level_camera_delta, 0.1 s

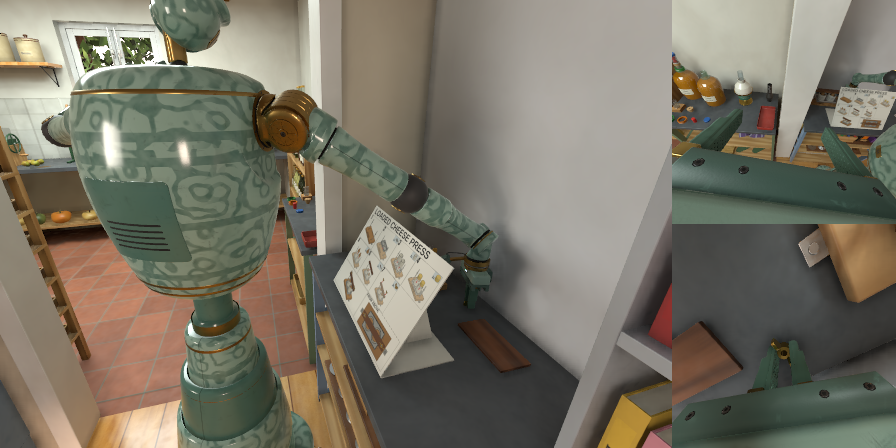R 400 578 787, 0 100 -2, 7 2 100, 16. L -521 22 1222, 87 45 20, 18 10 -98, 110. Base. Camera 593, 0 38 93, 100 1 0

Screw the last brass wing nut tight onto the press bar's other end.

R500485501500500500484 L500500500 B500500500
